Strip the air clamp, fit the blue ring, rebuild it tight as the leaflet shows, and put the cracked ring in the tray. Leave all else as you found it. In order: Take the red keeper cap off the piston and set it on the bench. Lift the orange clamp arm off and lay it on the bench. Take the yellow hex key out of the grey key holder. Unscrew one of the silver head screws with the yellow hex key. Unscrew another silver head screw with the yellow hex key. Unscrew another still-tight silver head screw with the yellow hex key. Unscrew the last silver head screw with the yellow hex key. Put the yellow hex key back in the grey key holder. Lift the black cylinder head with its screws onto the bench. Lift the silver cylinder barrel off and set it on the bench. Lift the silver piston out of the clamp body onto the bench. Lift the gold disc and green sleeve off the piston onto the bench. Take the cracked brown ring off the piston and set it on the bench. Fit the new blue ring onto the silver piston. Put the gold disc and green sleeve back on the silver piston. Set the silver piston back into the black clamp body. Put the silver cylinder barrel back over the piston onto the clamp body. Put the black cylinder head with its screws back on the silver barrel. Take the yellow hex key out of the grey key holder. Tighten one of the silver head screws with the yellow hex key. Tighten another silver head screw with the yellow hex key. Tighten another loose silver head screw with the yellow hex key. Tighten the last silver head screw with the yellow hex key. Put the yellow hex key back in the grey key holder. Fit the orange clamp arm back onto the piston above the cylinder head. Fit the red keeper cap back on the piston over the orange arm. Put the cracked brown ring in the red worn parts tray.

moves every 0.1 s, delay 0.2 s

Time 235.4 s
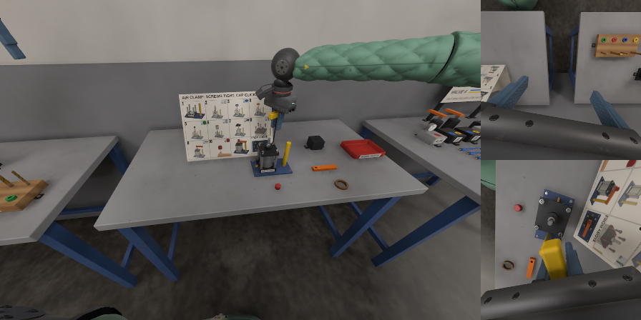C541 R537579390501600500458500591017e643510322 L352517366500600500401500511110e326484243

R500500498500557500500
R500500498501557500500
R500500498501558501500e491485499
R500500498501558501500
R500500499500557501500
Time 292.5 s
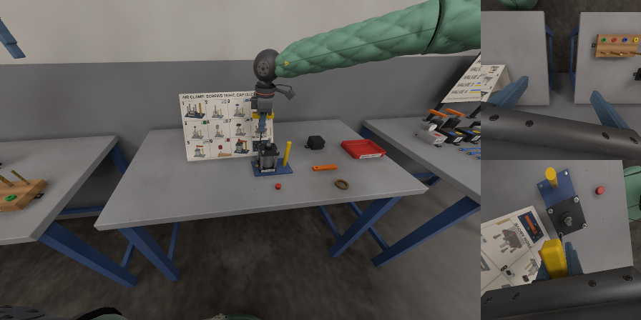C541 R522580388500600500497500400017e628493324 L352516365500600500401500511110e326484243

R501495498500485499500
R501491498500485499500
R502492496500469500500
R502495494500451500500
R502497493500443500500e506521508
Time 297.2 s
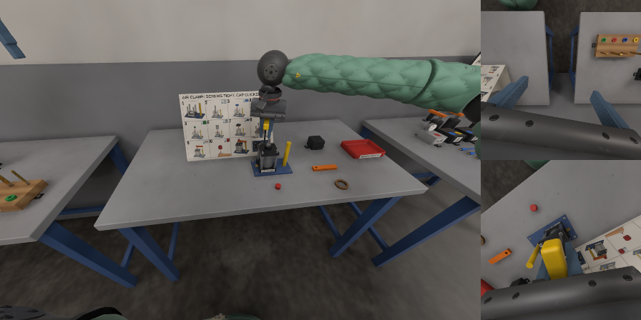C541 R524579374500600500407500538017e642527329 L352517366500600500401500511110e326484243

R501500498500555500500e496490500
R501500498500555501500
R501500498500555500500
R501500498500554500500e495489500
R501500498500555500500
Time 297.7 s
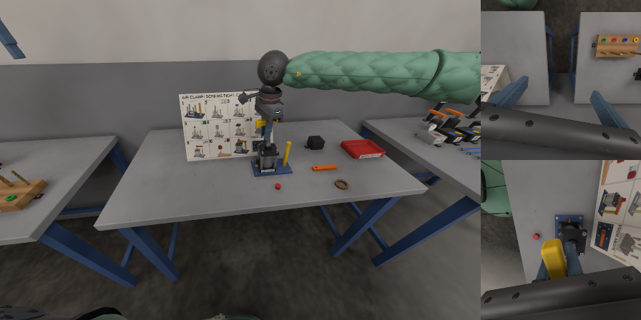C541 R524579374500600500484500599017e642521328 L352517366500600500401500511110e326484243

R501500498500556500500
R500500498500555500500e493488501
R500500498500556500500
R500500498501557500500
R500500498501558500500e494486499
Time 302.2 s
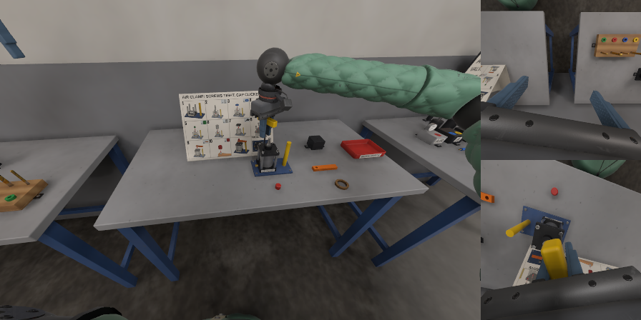C541 R524579374501600500421501438017e642535331 L352516365500600500401500511110e326484243

hold
hold
R501500499500523501500e498497501
R502500499500545501500
R502500499500555500500
R502500499500555500500e496493501
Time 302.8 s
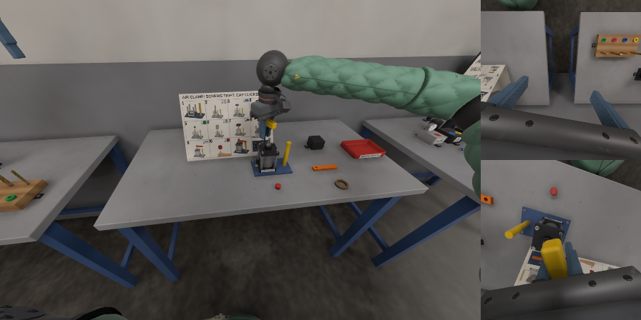C541 R524579374500600500410500457017e642533330 L352517366500600500401500511110e326484243

R502500499500557500500
R502500498501557500500e496490500
R502500498500555500500
R501500498500555500500e496492501
R501500498500556500500
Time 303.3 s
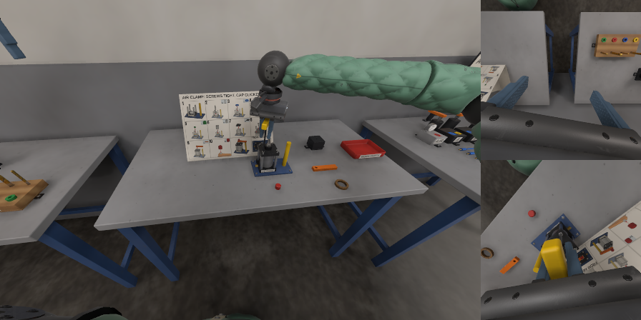C541 R524579374500600500416500554017e643528329 L352517366500600500401500511110e326484243

R501500498500556500500e496489500
R501500498500556500500
R501500498500556500500
R501500498500556500500e495488500
R501500498500556500500
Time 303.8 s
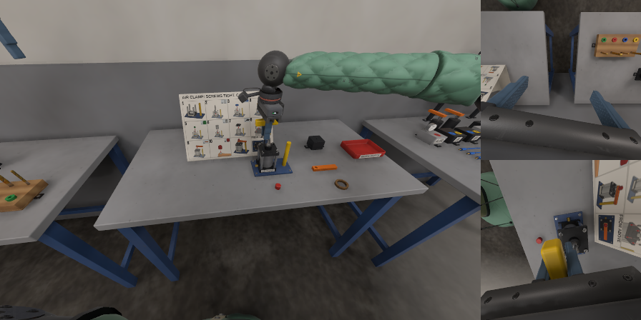C541 R524579374500600500502500600017e642522328 L352517366500600500401500511110e326484243

R501500498500556500500
R500500498500555500500e494490501
R500500498500555500500
R500500498500555500500e492486500
R500500499500556500500
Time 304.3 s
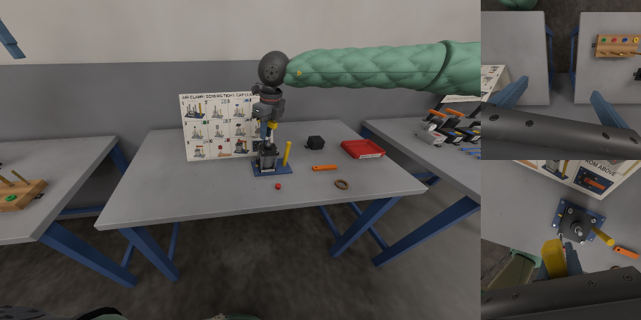C541 R524579373500600500586500550017e641515326 L352517366500600500401500511110e326484243

R500500499500557500500
R500500499500557500500e492486500
R501500499500558500500
R501500499500559500500
R501500499500559500500e490483499
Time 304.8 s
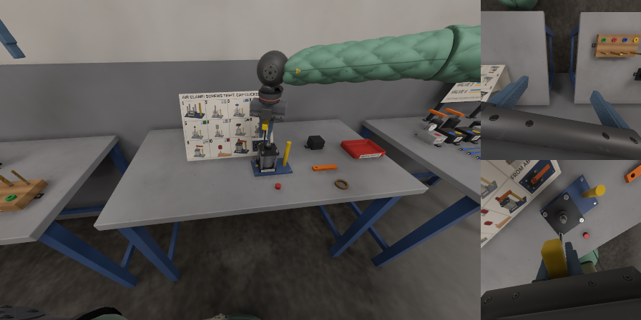C541 R524579373500600500588500452017e639506324 L352516366500600500401500511110e326484243

R501500499500557500500
R501500499500555500500
R501497499500524500500
R501493499500485500500
R501493498500459500500e500512507
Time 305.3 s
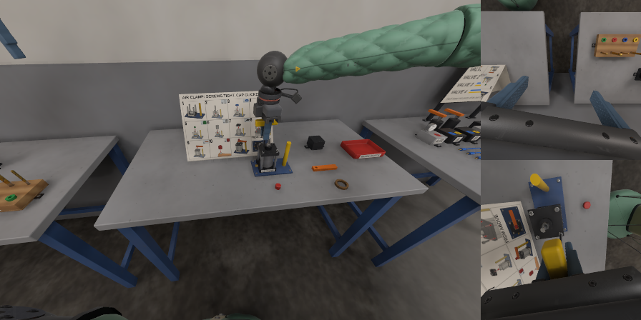C541 R524579374500600501508501400017e637498322 L352517366500600500401500511110e326484243

R501496498500447500500e501516508
R501498498500443500500e501519509
R501498498500442500500
R501498499500442500500
R502499499500444500500e500518508
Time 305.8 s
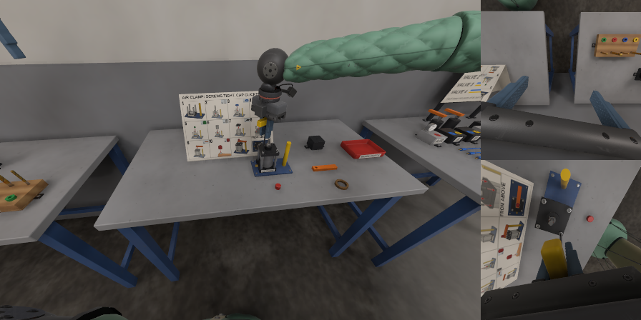C541 R524578373500600500578500437017e639506323 L352517365500600500401500511110e326484243

R502499499500445500500
R502499498501445500500
R502499499501444500500e500518507
R501498499500444500500
R501498499500445500500e498515507
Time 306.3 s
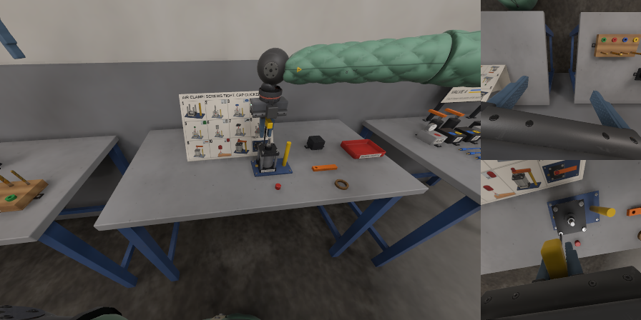C541 R524578373500600501594500535017e641515326 L352517365500600500401500511110e326484243

R501499499500445500500
R501499499500444500500e498514506
R501500499500444500500
R501498500500444500500
R501498500500445500500e498514506
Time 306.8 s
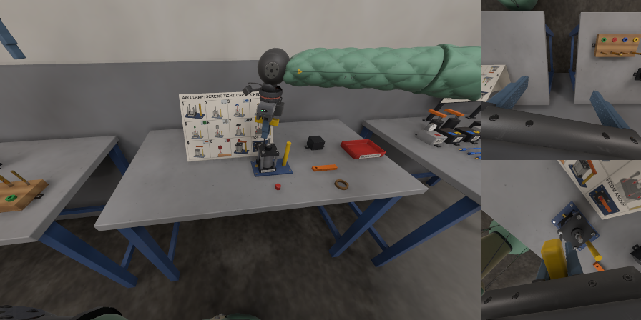C541 R524578373500600500519500598017e642522327 L352517365500600500401500511110e326484243

R501499499500444500500
R501499499500444500500
R500499499500443500500e496513506
R500498500500444499500
R500499499500445499500
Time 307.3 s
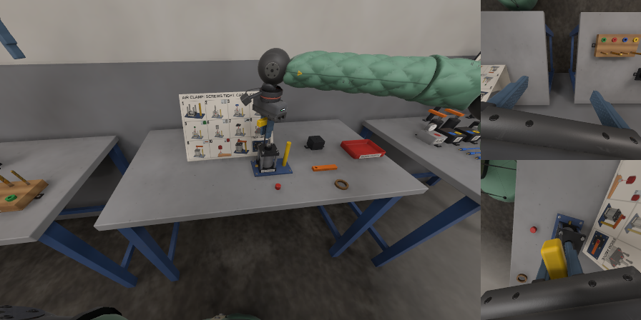C541 R524578374500600500426500567017e643529329 L352517365500600500401500511110e326484243

R500499499500445500500e496513506
R501499499500445500500
R501498499500446500500e498510504
R500499498500456500500
R500499498500469500500
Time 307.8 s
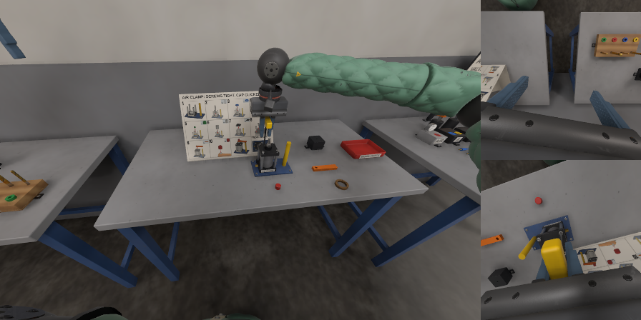C541 R524578374500600500404500473017e642534330 L352517365500600500401500511110e326484243

R500502499500484500500
R501505499
R501504499
hold
R501500499
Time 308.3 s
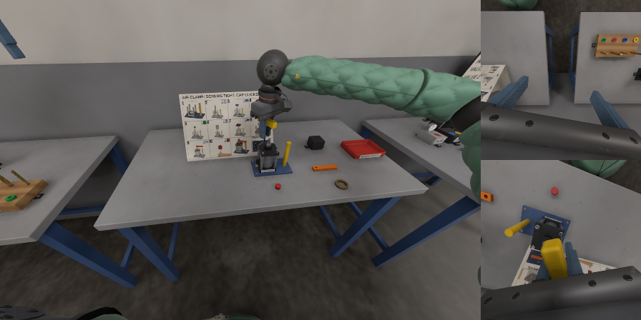C541 R524579374500600500421500438017e642536331 L352517365500600500401500511110e326484243

hold
R501500499500502500500
R501500499500520500500
R502500499501542500500e499494500
R502500499501553500500
R502500499500556500500e498492500
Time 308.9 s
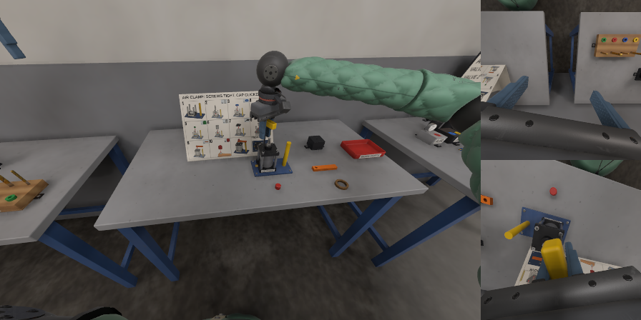C541 R524580374500600500407500464017e642535331 L352517366500600500401500511110e326484243

R502500499500557500500
R502500499500556500500e498491500
R502500498500556500500
R502500498501556500500
R501500498500555500500e497491500
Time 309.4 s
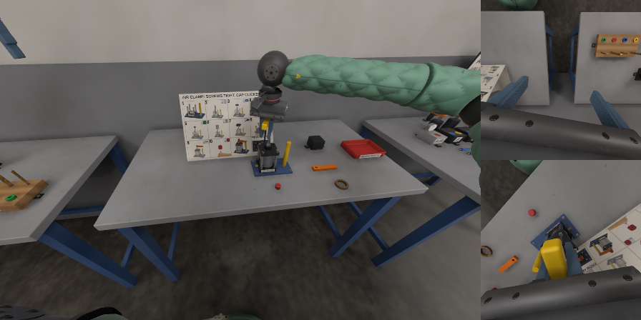C541 R524580374500600500421500561017e643530329 L352517366500600500401500511110e326484243

R501500498500556500500
R501500498500555500500
R501500498500556500500e496490500
R501500498500557500500
R501500498500555500500e495488500
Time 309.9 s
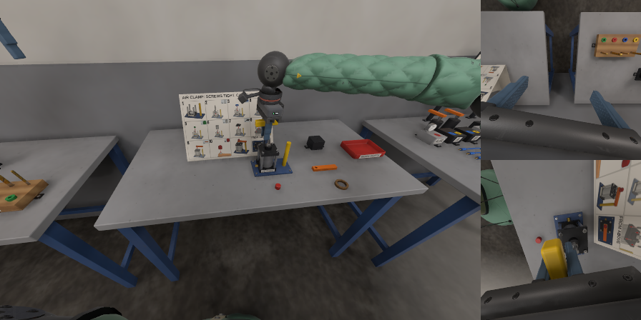C541 R524580374500600500501500600017e642524328 L352517366500600500401500511110e326484243

R501500498500555500500
R501500498500555500500
R500500498500555500500e493488501
R500500499500556500500
R500500499500556500500
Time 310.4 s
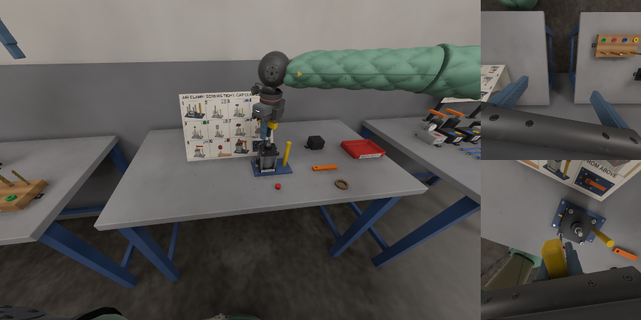C541 R524580373499600500590500543017e642517326 L352517366500600500401500511110e326484243

R500500499500556500500e491487501
R500500499500556500500
R500500499500556500500
R501500499500556500500e492486500
R501500499500558500500
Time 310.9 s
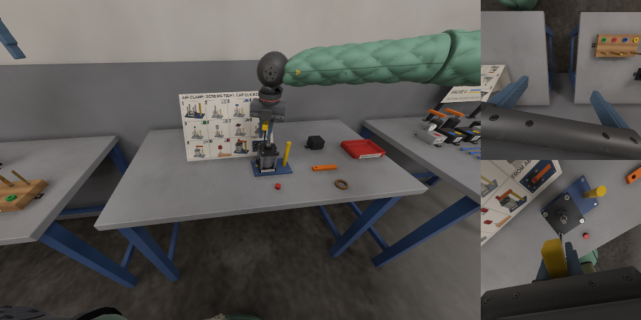C541 R524580373500600500584500445017e640509325 L352517366500600500401500511110e326484243

R501500499500558500500e491484499
R501500499500557500500
R501498499500531500500
R501494499500492500500
R501493498500463500500e500510505
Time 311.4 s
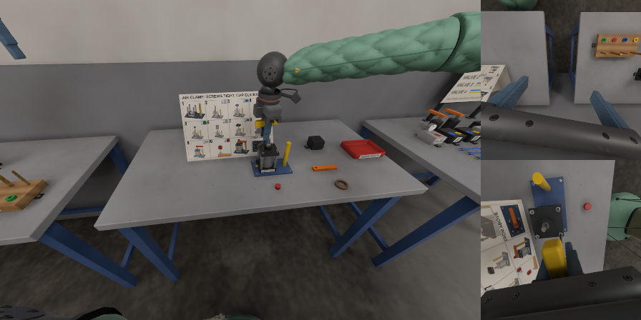C541 R524580374500600500508500400017e637501322 L352517366500600500401500511110e326484243

R501495498500449500500e501515507
R501497498500443500500e500519509
R501498498500441500500
R502499498500443500500
R502499499500444500500e501517507
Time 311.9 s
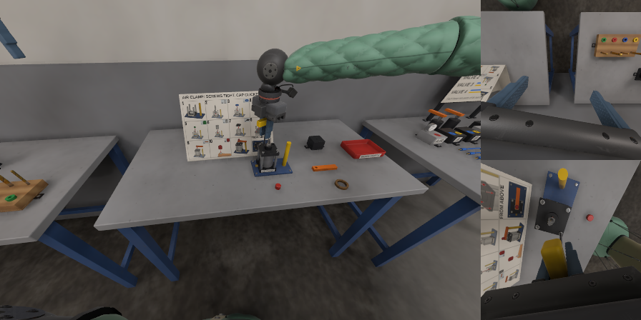C541 R524578373500600500575500434017e640508324 L352516365500600500401500511110e326484243

R502499499500444500500
R501498499501443500500
R501499499500444500500e499517507
R501499499500444500500
R502499499500445500500
